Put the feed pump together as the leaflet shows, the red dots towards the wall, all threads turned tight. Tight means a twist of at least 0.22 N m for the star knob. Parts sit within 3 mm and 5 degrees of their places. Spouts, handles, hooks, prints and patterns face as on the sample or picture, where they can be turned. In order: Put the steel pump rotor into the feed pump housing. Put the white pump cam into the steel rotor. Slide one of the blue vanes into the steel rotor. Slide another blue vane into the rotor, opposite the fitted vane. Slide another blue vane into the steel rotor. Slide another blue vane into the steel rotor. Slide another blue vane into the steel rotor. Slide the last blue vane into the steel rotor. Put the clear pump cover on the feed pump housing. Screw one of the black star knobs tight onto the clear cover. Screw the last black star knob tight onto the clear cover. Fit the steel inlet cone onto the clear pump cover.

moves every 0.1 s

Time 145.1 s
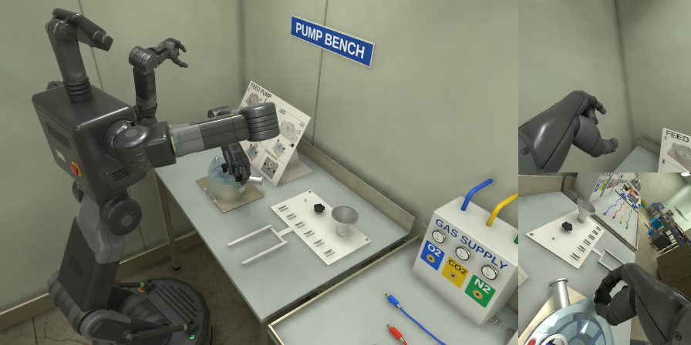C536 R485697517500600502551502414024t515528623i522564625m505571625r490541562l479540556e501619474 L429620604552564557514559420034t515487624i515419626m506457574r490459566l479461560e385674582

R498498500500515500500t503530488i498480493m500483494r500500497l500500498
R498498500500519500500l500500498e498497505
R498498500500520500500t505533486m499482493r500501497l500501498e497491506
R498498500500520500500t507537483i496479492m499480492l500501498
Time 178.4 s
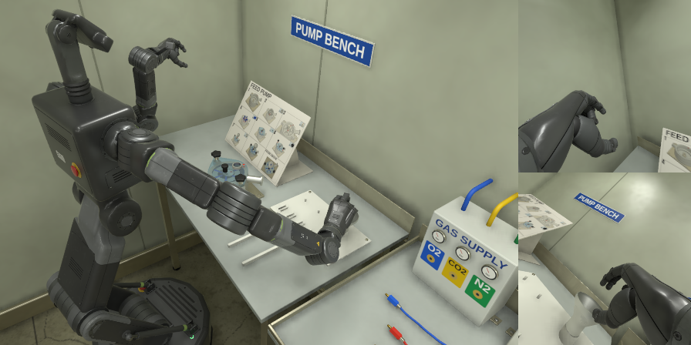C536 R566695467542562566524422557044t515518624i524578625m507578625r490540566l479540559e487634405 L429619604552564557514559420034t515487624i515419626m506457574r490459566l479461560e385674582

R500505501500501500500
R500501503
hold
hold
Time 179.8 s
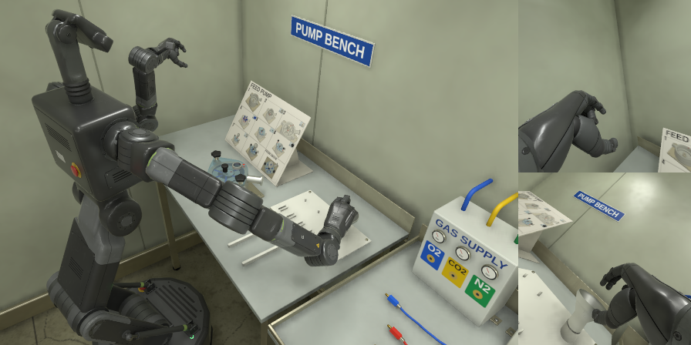C536 R566697468543562566525422557047t515516624i524578625m507578625r490540566l479540559e488635406 L429619604552564557514559420034t515487624i515419626m506457574r490459566l479461560e385674582

hold
R498504501502502502500i500495500m500495500
R498509500504504505500t500500499
R497514500504503505500t500499500i500495500m500495500
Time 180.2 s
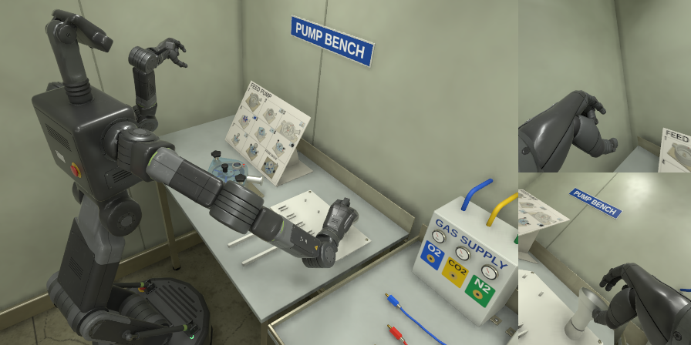C536 R565699467542561567530421553042t515516624i524573625m507573625r490540566l479540559e488635407 L429619604552564557514559420034t515487624i515419626m506457574r490459566l479461560e385674582

R498516500503502503500t500499500i500495500m500495500
R499517500i500495500m500495500
R499515501i500495500m500495500
R499512501i500494500m500495500
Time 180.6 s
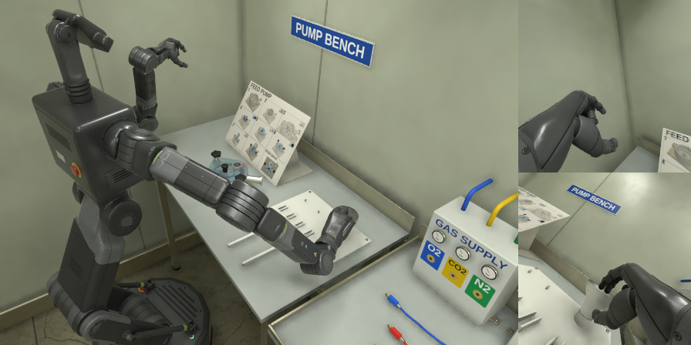C536 R565706468542561568532421552037t515515624i524567626m506567625r490540566l479540559e491639411 L429619604552564557514559420034t515487624i515419626m506457574r490459566l479461560e385674582

R499508500i500494500m500495500
R499504500i500494500m500495500
Ri500494500m500495500
Ri500494500m500495500
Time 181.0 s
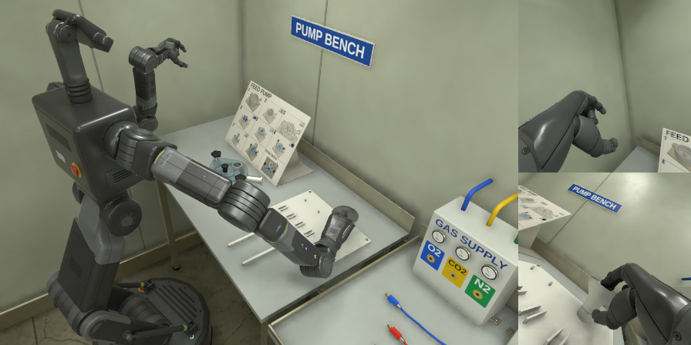C536 R565708468542561568532421552030t515515624i524560626m506561625r490540566l479540559e492640413 L429619604552564557514559420034t515487624i515419626m506457574r490459566l479461560e385674582

Ri500494500m500495500
Ri500494500m500495500
Ri500497500m500495500
Ri500499499m500495500
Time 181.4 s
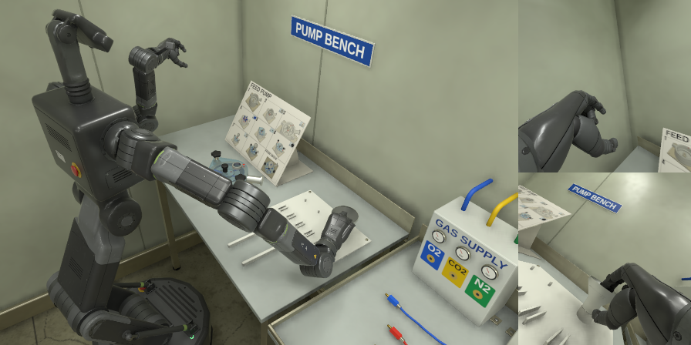C536 R565708468542561568532421552025t515515624i524556626m506555625r490540566l479540559e492640413 L429619604552564557514559420034t515487624i515419626m506457574r490459566l479461560e385674582

Rm500495500
Rt500508500i499495499m500499499
Rt501517498i498491498m499496497r500500498l500500499
Rt502526494i497487495m499492494r500500497l500500497
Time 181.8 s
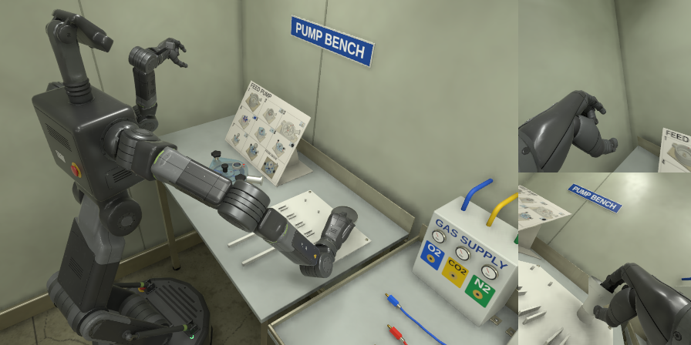C536 R565708468542561568532421552010t516526624i523551625m506551624r490540565l479540559e492640413 L429619604552564557514559420034t515487624i515419626m506457574r490459566l479461560e385674582

Rt502526492i497486494m499490494
Rr500500497l501500498
Rt501515496i497490497m499492498r500500497l501501498
Rt501515495m499491497l501501498
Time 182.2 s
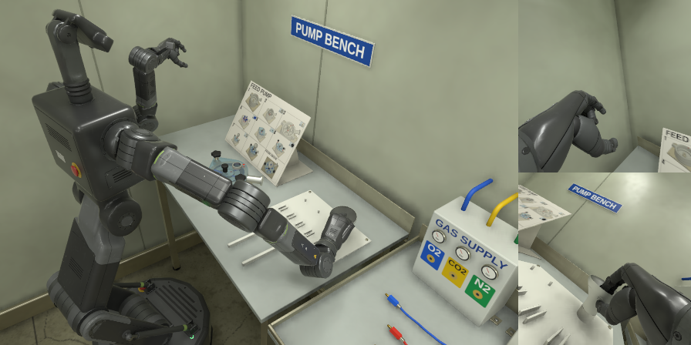C536 R565708467542561567532421552000t516532622i523547624m505548623r490540561l479540555e492640413 L429619604552564557514559420034t515487624i515419626m506457574r490459566l479461560e385674582

Rt501518494i496488495m499489496r500500497l500500498
Rt502520493i497487494m499488495l500500498
R499498500t502522493m499488495r500501497l500500498
R499493500t502524491m498488494l500501498
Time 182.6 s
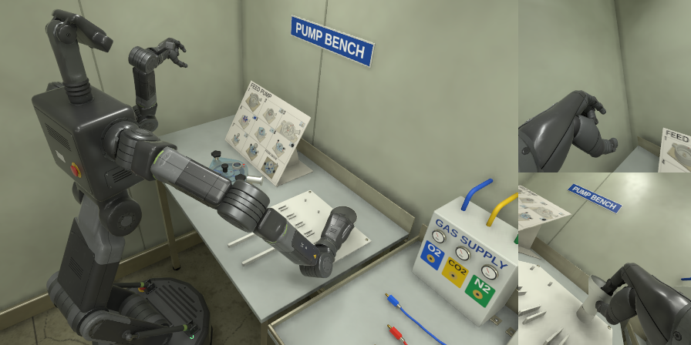C536 R565708467542561567532421552000t516531623i522546624m506546624r490541558l479541553e492640413 L429619604552564557514559420034t515487624i515419626m506457574r490459566l479461560e385674582

R499488501r500501498l500501498
R499482501t503526490r500501498
R498480501
R497480501
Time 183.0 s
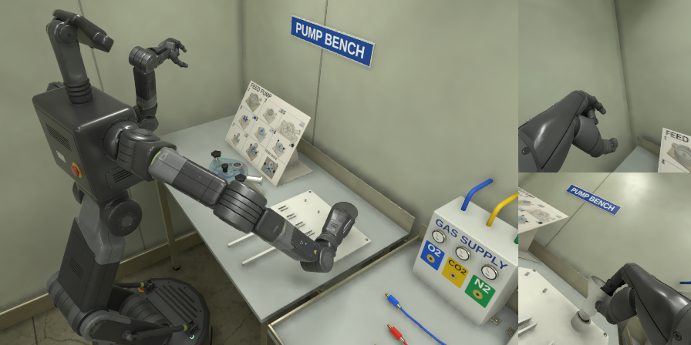C536 R565702468542561567532421552000t516531623i522545624m506545624r490542556l478541551e490637409 L429619604552564557514559420034t515487624i515419626m506457574r490459566l479461560e385674582

R496480502r499502499
R492481505
R486483509500498500500
R478483515500497500500
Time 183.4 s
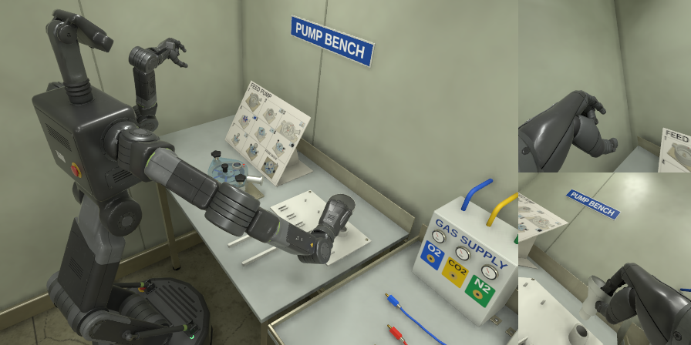C536 R562696470541561568532421552000t516531623i522545624m506545624r490543556l478542551e486634404 L429619604552564557514559420034t515487624i515419626m506457574r490459566l479461560e385674582

R473483520500496500500
R468483524501496500500i497489495m498488492
R464483526501495500500
R462483527501495500500
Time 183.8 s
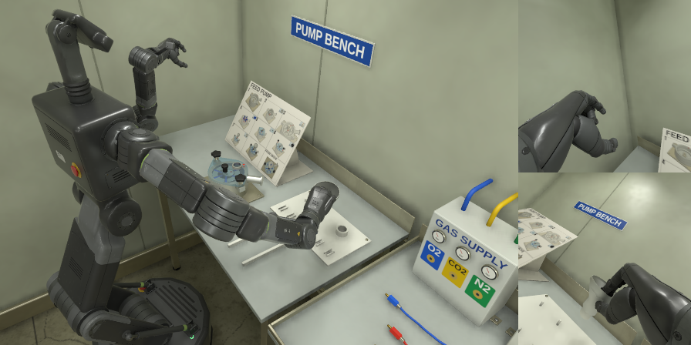C536 R549690480537561570529421554000t516531623i521546624m506545624r490543556l478542551e480631397 L429619604552564557514559420034t515487624i515419626m506457574r490459566l479461560e385674582

R462483528500494499500
R462484528500494499500
R462484529500495500500
R462485528500495500500
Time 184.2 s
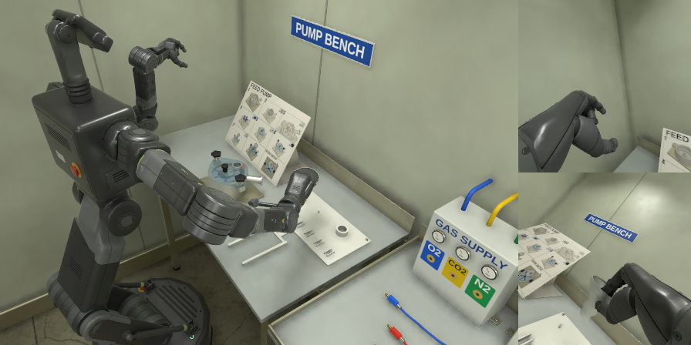C536 R534684491532561572525421556000t516531623i521546624m506545624r490543556l478542551e476629393 L429619604552564557514559420034t515487624i515419626m506457574r490459566l479461560e385674582

R461485528501495500500
R461485528501495500500
R462485529500494500500
R462486529500494500500
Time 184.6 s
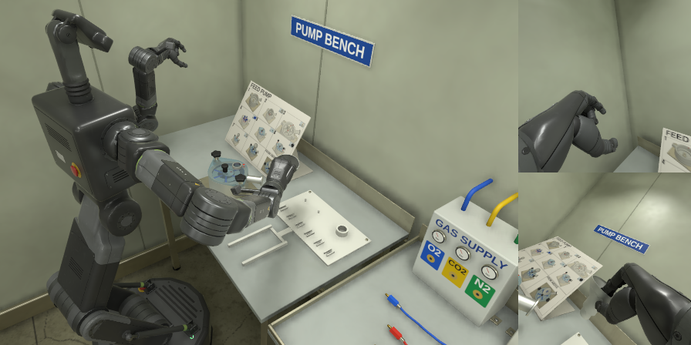C536 R519679502527561575521421558000t516531623i521546624m506544624r490543556l478542551e475629392 L429619604552564557514559420034t515487624i515419626m506457574r490459566l479461560e385674582

R461488529500494500500
R460491529500495500500
R460493530500495500500
R461496530501495500500
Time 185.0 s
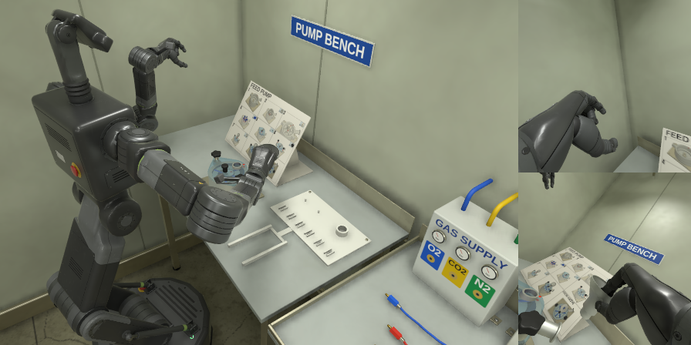C536 R503676514521561576517421559000t516531623i521546624m506544624r490543556l478542551e478630395 L429619604552564557514559420034t515487624i515419626m506457574r490459566l479461560e385674582

R461497530501494500500
R461498528500494500500t501526490i498490495
R462498527500495500500
R466499525500496500500t501525490i498491496
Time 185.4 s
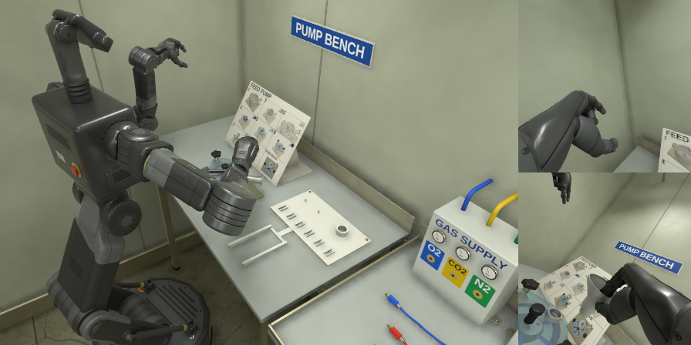C536 R488676525515561578513421560000t515529624i524542623m506545624r490543556l478542551e485632402 L429619604552564557514559420034t515487624i515419626m506457574r490459566l479461560e385674582

R471499522500496499500i498497499m498488492
R478500517500497499500
R483501512500498500500t503528490
R489504507e508502512
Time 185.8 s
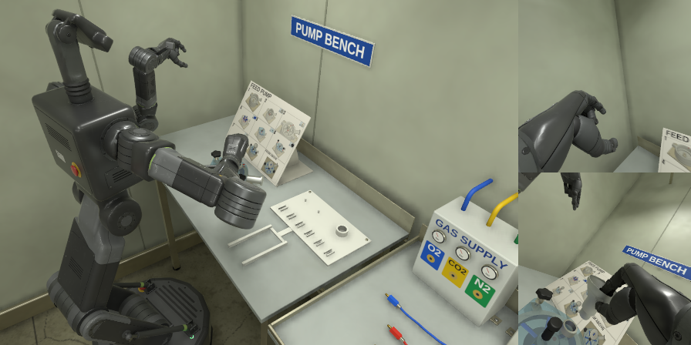C536 R480676531513561578510421560000t516530623i524545624m506545624r490543556l478542551e490635409 L429619604552564557514559420034t515487624i515419626m506457574r490459566l479461560e385674582

R493505504501499500500i497494497m498487491e507499510
R496506502e504501507
R497506501
R498507500
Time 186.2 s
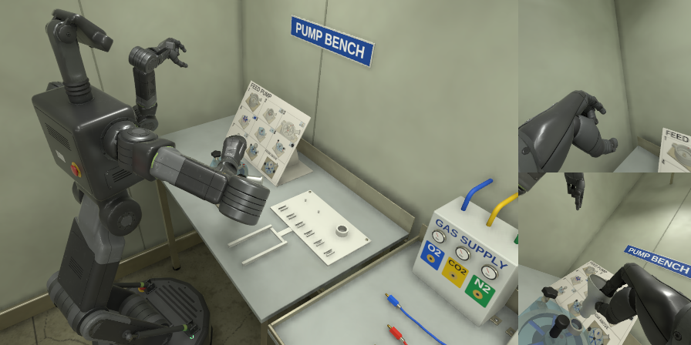C536 R478679532512561578510421560000t516530624i524544623m506545624r490543556l478542551e492635413 L429619604552564557514559420034t515487624i515419626m506457574r490459566l479461560e385674582

R499506500
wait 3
R498499500
hold
hold
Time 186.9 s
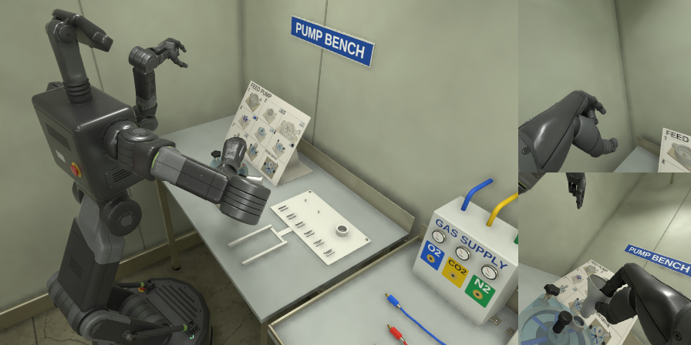C536 R478681532512561579510421560000t516530624i524544623m506545624r490543556l478542551e493636414 L429619604552564557514559420034t515487624i515419626m506457574r490459566l479461560e385674582

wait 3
Rt504527490i497496498m498486491
hold
hold
Rt503529489i498494498
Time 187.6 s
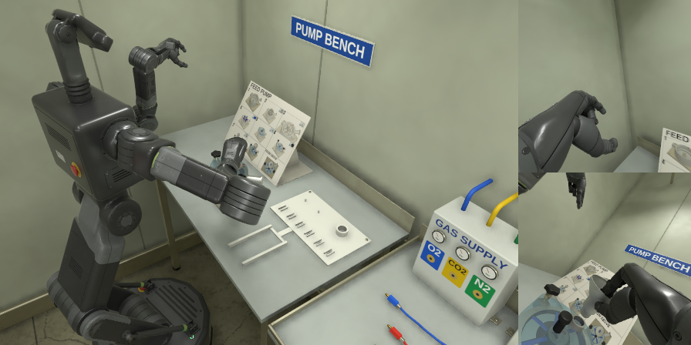C536 R478681532512561579510421560000t516530624i522544624m506544623r490543556l478542551e493636414 L429619604552564557514559420034t515487624i515419626m506457574r490459566l479461560e385674582

hold
hold
R500498501497500500500t502527489i497491496
R500497504492500501500
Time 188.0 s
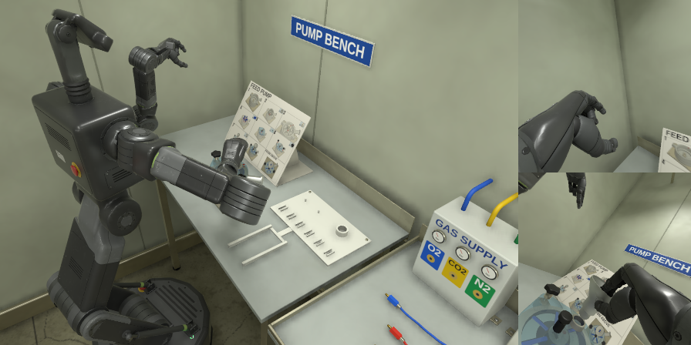C536 R479681532512562578510421561000t517531624i524546624m506544624r490543556l478542551e493636413 L429619604552564557514559420034t515487624i515419626m506457574r490459566l479461560e385674582

R500496507489500502500
R499496508488500503500
R499496508487500503500
R498496508487500502500e507486511 Le500500501
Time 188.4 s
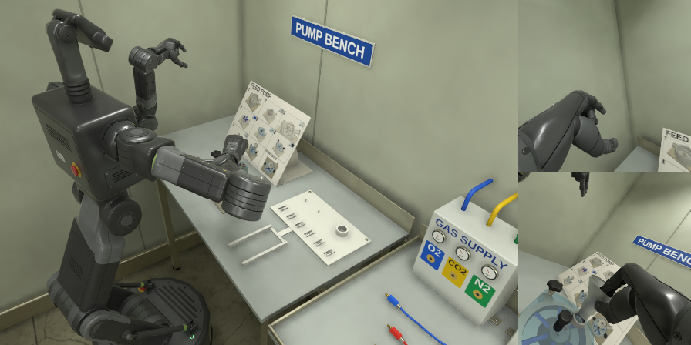C536 R479681534510574566513433573000t517530624i525545624m506544624r490543556l478542551e494634415 L429619604552564557514559420034t515487624i515419626m506457574r490459566l479461560e385674582

R498497507489499502500
R499500505492500502500
R500503502495500503500
R500504501497500502500
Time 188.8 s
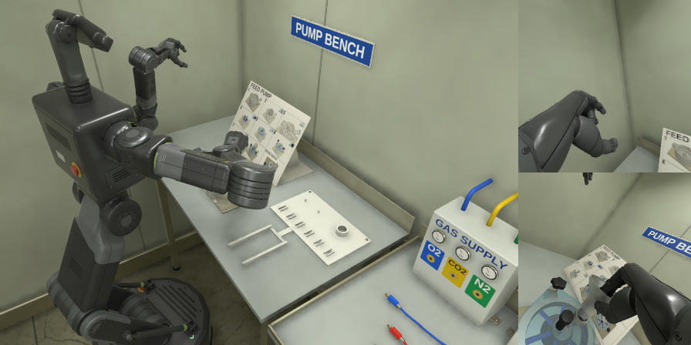C536 R479682536507582557514442581000t517530624i525545624m506544624r490543556l478542551e496629419 L429620604552564557514559420034t515487624i515419626m506457574r490459566l479461560e385674582

R500504501498500501500
R499504501
R499503501
R500501501
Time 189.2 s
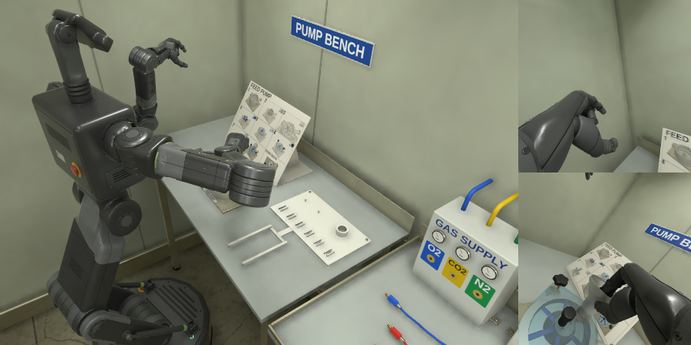C536 R479684536506583556515444582000t517530624i525545624m506544624r490543556l478542551e496629420 L429619604552564557514559420034t515487624i515419626m506457574r490459566l479461560e385674582

R500500502
R499501501501500499500
R498502500502500499500
R497504498503500498500
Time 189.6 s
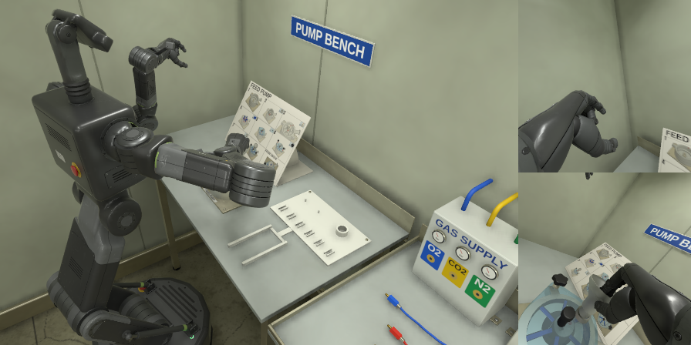C536 R479684536507582557514443581000t517530624i525545624m506544624r490543556l478542551e497630421 L429619604552564557514559420034t515487624i515419626m506457574r490459566l479461560e385674582

R497505497504500498500
R497504497504500498500
R497504497503500498500
R497504497503500498500
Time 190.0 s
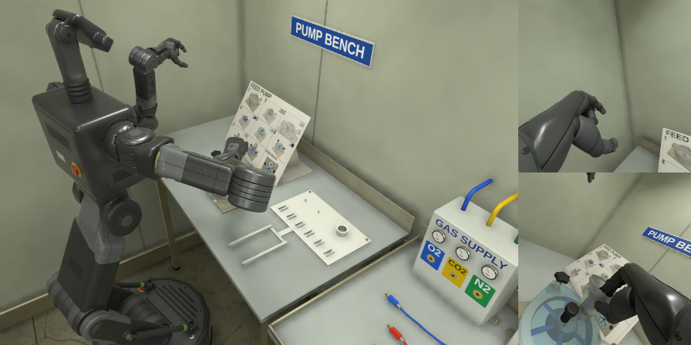C536 R479687536509579560513439578000t517530624i525545624m506544624r490543556l478542551e496633420 L429620604552564557514559420034t515487624i515419626m506457574r490459566l479461560e385674582

R497504497503500498500
R497504498
R498503499
hold
